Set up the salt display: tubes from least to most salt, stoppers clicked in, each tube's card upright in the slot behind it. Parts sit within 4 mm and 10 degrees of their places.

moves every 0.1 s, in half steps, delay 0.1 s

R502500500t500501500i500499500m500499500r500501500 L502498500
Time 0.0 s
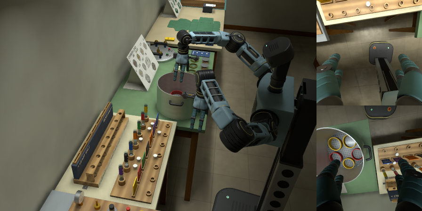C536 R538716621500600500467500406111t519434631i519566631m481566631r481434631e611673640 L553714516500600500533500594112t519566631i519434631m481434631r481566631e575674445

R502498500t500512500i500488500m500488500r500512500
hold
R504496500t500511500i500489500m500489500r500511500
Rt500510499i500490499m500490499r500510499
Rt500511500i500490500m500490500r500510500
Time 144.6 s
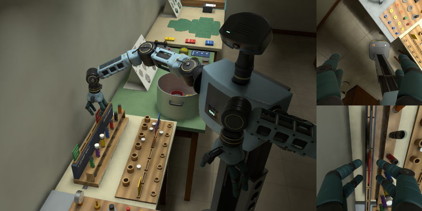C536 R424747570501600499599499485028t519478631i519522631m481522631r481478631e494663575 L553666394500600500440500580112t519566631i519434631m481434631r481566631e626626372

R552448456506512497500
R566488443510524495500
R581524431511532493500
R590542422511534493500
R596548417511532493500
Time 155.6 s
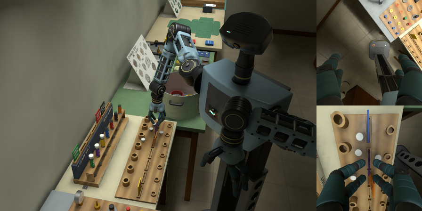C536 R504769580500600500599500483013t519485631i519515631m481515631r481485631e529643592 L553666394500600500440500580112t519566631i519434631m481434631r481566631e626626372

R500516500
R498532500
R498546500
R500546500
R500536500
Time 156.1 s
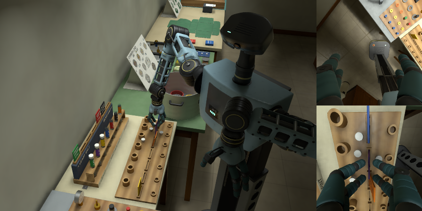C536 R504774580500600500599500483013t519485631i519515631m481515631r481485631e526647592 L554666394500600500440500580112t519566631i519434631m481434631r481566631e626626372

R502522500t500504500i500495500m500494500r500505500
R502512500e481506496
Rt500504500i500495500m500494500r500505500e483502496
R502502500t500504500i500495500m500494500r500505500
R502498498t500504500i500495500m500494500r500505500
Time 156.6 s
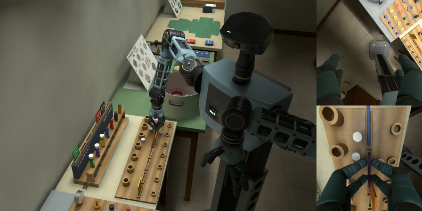C536 R504779580500600500599500483004t519489631i519510631m481509631r481490631e521651591 L554666394500600500440500580112t519566631i519434631m481434631r481566631e626626372

R502480500t500504500i500495500m500499499r500501500e502478498
R500456498t500506497i500489495m500488494r500511495e508460495
R491426491t500520488i500469479m500468478r500532479e521436494
R476404480t500530477i500457459m500456459r500544460
R450404461t500532475i500455454m500455454r500546454
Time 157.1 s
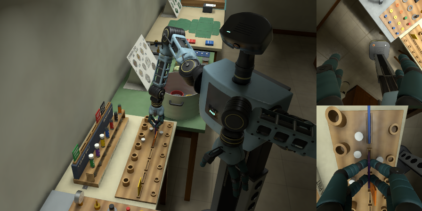C536 R503773580500600500599500483000t519492630i519507631m481507631r481492631e523645591 L553666394500600500440500580112t519566631i519434631m481434631r481566631e625626372

R426416446i500456455m500455454r500545455
R406434432t500531477
R397446425
R393452423
R393454423e462534498
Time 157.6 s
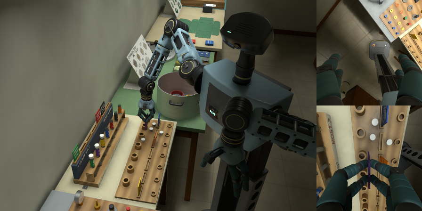C536 R488757569501600501599500483000t519493629i519506631m481506631r481493630e524638589 L554667394500600500440500580112t519566631i519434631m481434631r481566631e626626373

R393454423e457542497
R395454423
R395454423
R395454423
R393454423
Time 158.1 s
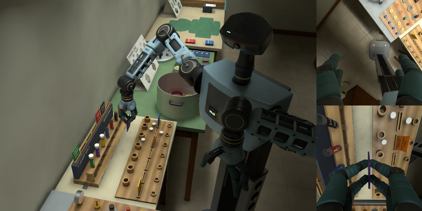C536 R462746551501600501599499484000t519493629i519506631m481506631r481493630e511648587 L553666394500600500440500580112t519566631i519434631m481434631r481566631e626626373

R395454423498500500500
R395454425
R395454423
R395454423
R395456423
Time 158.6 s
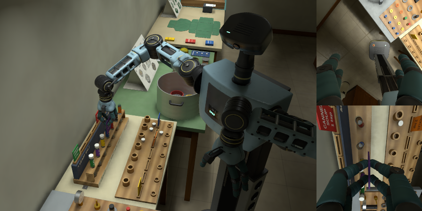C536 R442738537502600500599498484000t519493629i519506631m481506631r481493630e499657580 L553666394500600500440500580112t519566631i519434631m481434631r481566631e626626373

R395466423
R397482425e427546397
R413522435e436540396
R430560449
R458578468
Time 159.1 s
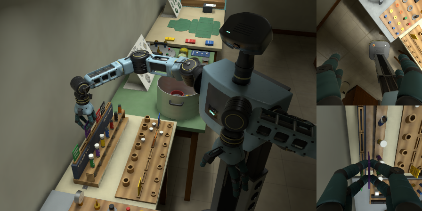C536 R418734520502600499599497483000t519493629i519506631m481506631r481493630e481670557 L553666394500600500440500580112t519566631i519434631m481434631r481566631e626626372

R480574486
R496550498
hold
hold
hold
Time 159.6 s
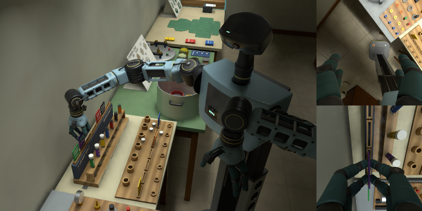C536 R414746517501600500599499484000t519493629i519506631m481506631r481493630e480674552 L553666394500600500440500580112t519566631i519434631m481434631r481566631e626626372

hold
R502502500500502498500t500530478i500456454
R502504500500504496500
R504506500
R504508500
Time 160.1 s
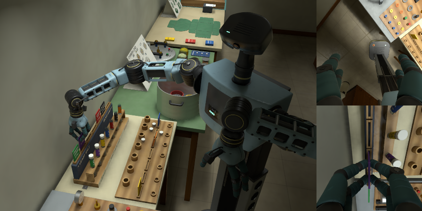C536 R413746517502600500598498483000t519493629i519506631m481506631r481493630e479674551 L553667394500600500440500580112t519566631i519434631m481434631r481566631e626626372

R504512502
R502516502
hold
R502506500
hold
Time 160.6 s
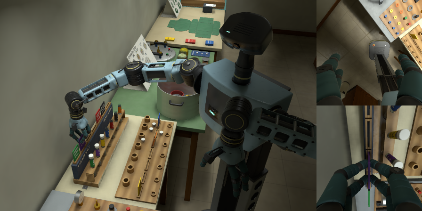C536 R414749517503600500598497482000t519493629i519506631m481506631r481493630e479675550 L553666394500600500440500580112t519566631i519434631m481434631r481566631e626626372

hold
hold
R504504500t500526483i500459462m500459463r500541463
R504512500t500521488i500464471m500464472r500536472
Rt500516492i500471479m500471480r500530480
Rt500510496i500480488m500480489r500520489
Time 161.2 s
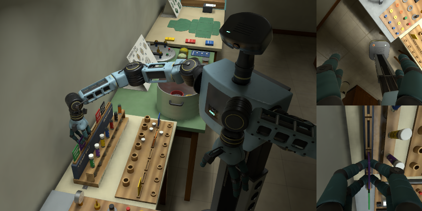C536 R414751517503600500598497482000t519493630i519506631m481506631r481493631e479676550 L553666394500600500440500580112t519566631i519434631m481434631r481566631e626626372

Rt500504499i500493497m500493497r500507497
Rt500500499i500501500m500501500r500499500
Rt500498499i500503500m500502500r500498500
hold
hold
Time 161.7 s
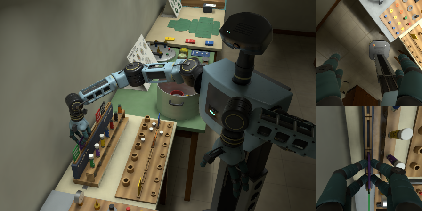C536 R414751517503600500598497482003t519490630i519509631m481509631r481490631e479676549 L553667394500600500440500580112t519566631i519434631m481434631r481566631e626626372

Rm500500499
hold
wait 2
Rt500494501i500507500m500508500r500493500
Rt500492501i500508500
Rt500494501r500493500
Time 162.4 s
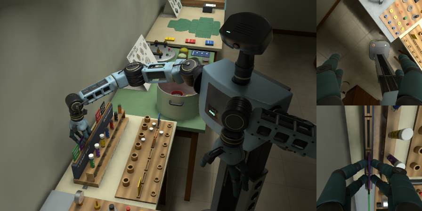C536 R414751517503600500598497482009t519487630i519512631m481512631r481487631e479676550 L553666394500600500440500580112t519566631i519434631m481434631r481566631e626626373

Rt500497501m500504500
R502492500t500494500i500507500m500507500r500493500
R502476502t500494500
R506454503t500495500
R519428510
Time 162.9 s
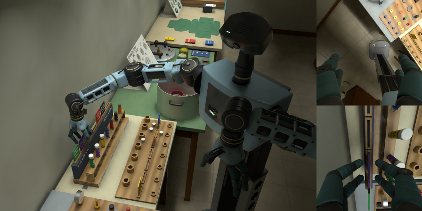C536 R414750517503600500598497482025t519479631i519521631m481521631r481479631e479676550 L553667394500600500440500580112t519566631i519434631m481434631r481566631e626626372

R536418520500502500500
R558440534502514498500
R573476546506526495500
R591510557507532493500
R601528563507534491500
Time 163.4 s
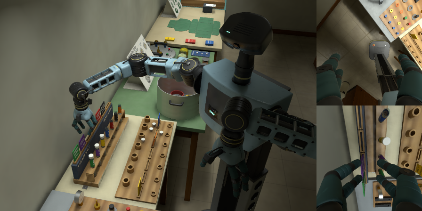C536 R421738522503600501597497476030t519477631i519523631m481523631r481477631e484669562 L554666394500600500440500580112t519566631i519434631m481434631r481566631e626626372

R610536569509534491500
R614538570509536491500
R616538570507536491500
R618538570507536491500
R616536572507534491500
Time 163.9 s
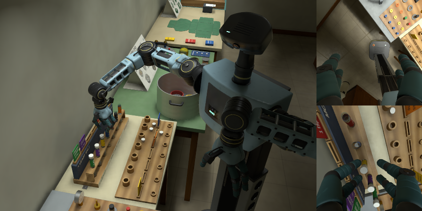C536 R443745536508600505588495452030t519477631i519523631m481523631r481477631e495661577 L553666394500600500440500580112t519566631i519434631m481434631r481566631e626626372

R616536572509534493500e550456537
R614538572509534493500e550462533
R616538572507534493500e547462525
R616538570507534491500
R614536570507534491500
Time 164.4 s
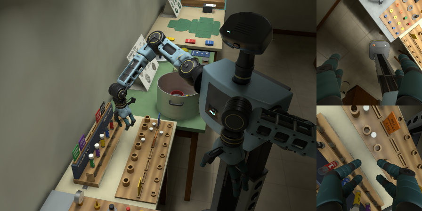C536 R467753550514599508573495432030t519477631i519523631m481523631r481477631e506651584 L553666394500600500440500580112t519566631i519434631m481434631r481566631e626626372

R614534570509534493500
R612536570509534493500
R614536570509534493500
R612536570507534493500e519482506
R612534570507534493500e515488504
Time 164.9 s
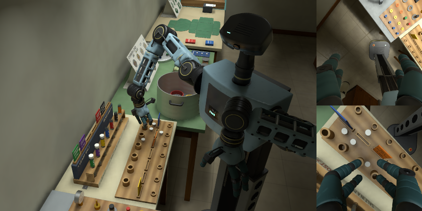C536 R493762567522597510551497414030t519477631i519523631m481523631r481477631e513643587 L553666394500600500440500580112t519566631i519434631m481434631r481566631e625627373

R608538567507534493500e506496503
R595548560507530493500e494514501
R575558546506524495500
R550564531
R526562515
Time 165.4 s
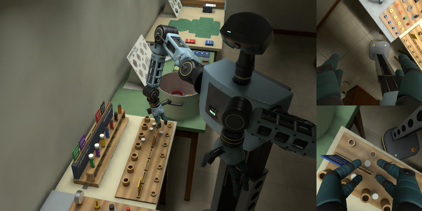C536 R512771578528596509533499405030t519477631i519523631m481523631r481477631e513644587 L554667394500600500440500580112t519566631i519434631m481434631r481566631e626626372

R511542507
hold
R504506500
hold
hold
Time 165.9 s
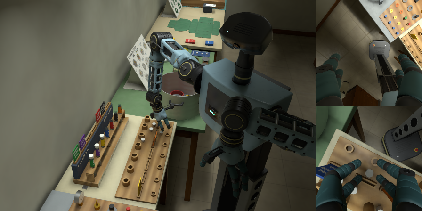C536 R515779580528595509530500405030t519477631i519523631m481523631r481477631e508651586 L553666394500600500440500580112t519566631i519434631m481434631r481566631e626626372

hold
hold
hold
hold
hold
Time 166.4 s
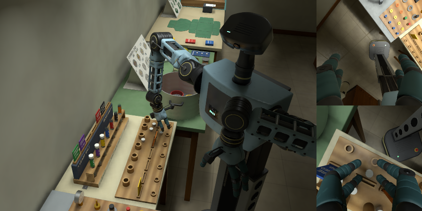C536 R515779580528595509530500405030t519477631i519523631m481523631r481477631e508651586 L553666394500600500440500580112t519566631i519434631m481434631r481566631e626626372

hold
hold
R502514500
R502528500502500500500
R502540500
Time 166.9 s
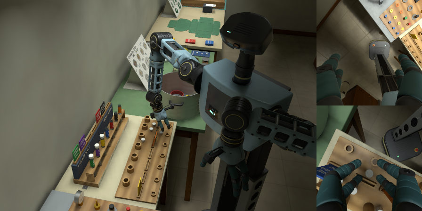C536 R515780580528596509530500405030t519477631i519523631m481523631r481477631e508652586 L554666394500600500440500580112t519566631i519434631m481434631r481566631e626626372

R500542500
R500532500
R502522500t500504500i500495500m500496500r500505500
R502510502
R504506500t500504500m500496500
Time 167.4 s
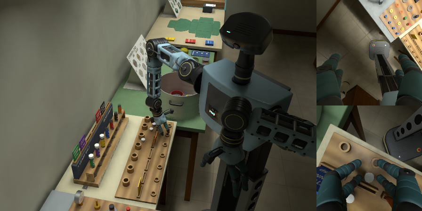C536 R515787580529595509530500405028t519478631i519522631m481522631r481478631e503659583 L553666394500600500440500580112t519566631i519434631m481434631r481566631e626626372

Ri500497499m500497499r500503499
R502496500t500505499i500492498m500492498r500508498
R500478500t500508497i500488495m500488496r500513495
R494454499i500489496m500488496
R473428495t500497501i500505502m500500501r500499500
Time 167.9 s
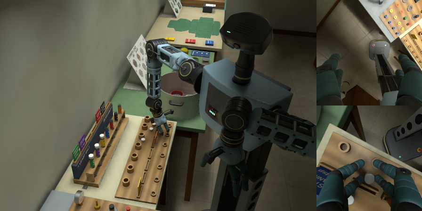C536 R515787580529595510530500405012t519485630i519513629m481518630r481483631e503659583 L553667394500600500440500580112t519566631i519434631m481434631r481566631e626626372

R445412490r500498501
R416410485m500500501
R397418479
R385426478e521484508
R381432477r500501500
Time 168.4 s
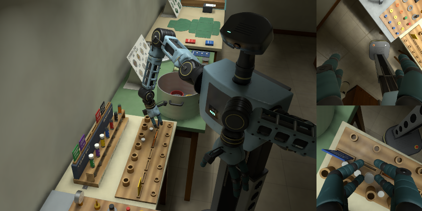C536 R503771578528595510530501405018t519482631i519517631m481519631r481481631e511647586 L554666394500600500440500580112t519566631i519434631m481434631r481566631e626626373

R377432477
R379432477
R379430475
R379430475r500502499
R379430475m500499499
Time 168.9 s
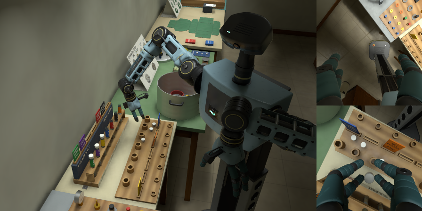C536 R474755573529595510531500405019t519482631i519518631m481519632r481481631e509649586 L553666394500600500440500580112t519566631i519434631m481434631r481566631e626626373

R379434475
R381450477m500498499
R389472478
R422506482
R457534489r500502500
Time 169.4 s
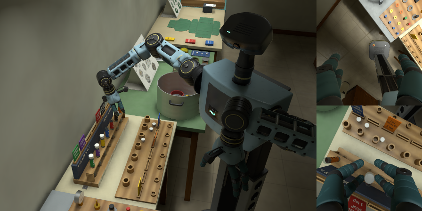C536 R451745569529595509531500405019t519482631i519518631m481519631r481482631e501656581 L553666394500600500440500580112t519566631i519434631m481434631r481566631e626626373

R485534496
R498520498
Rm500497500
hold
hold
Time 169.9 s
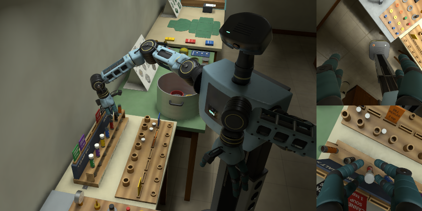C536 R446750568529595509530500405019t519482631i519518631m481518631r481482631e496661578 L554666394500600500440500580112t519566631i519434631m481434631r481566631e626626373

hold
hold
hold
hold
R504504498m500497499
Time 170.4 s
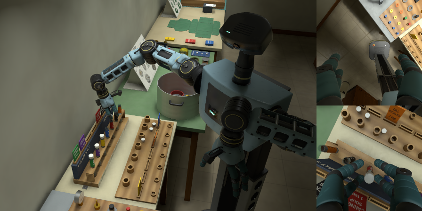C536 R445750568529595510531500405019t519482631i519518631m481518632r481482631e496661578 L553667394500600500440500580112t519566631i519434631m481434631r481566631e626626373

R504510496r500503499
R502518496
R502520498
R502514500
hold
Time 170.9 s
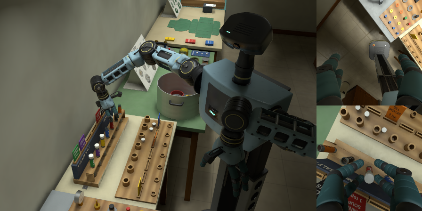C536 R445753568529595509530500405019t519482631i519518631m481518631r481482631e495663577 L553666394500600500440500580112t519566631i519434631m481434631r481566631e626626373

hold
hold
Rm500498498
hold
Rr500503499
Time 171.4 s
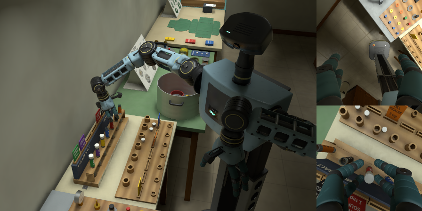C536 R446753568529595509530500405019t519482631i519518631m481518631r481482631e495663577 L553666394500600500440500580112t519566631i519434631m481434631r481566631e626626373

R502502500m500497499
R502504500
Rm500497500
Rt500495500i500505500m500503500r500497499
R504498500m500504500r500496499
